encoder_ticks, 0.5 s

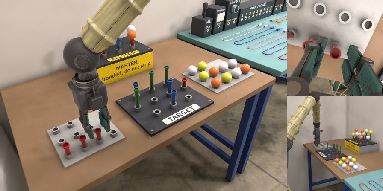R joints 134 -11 37 92 -27 -47 69, 696 184 66, 0 0 -100, -29 -96 0, 40. Torso joints 508. Camera 257 475 514, 54 -63 -56, -78 -63 -4
3571,1928,2469,3099,1742,1514,2838,40,508

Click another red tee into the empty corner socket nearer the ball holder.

3561,1922,2460,3102,1740,1531,2839,40,508
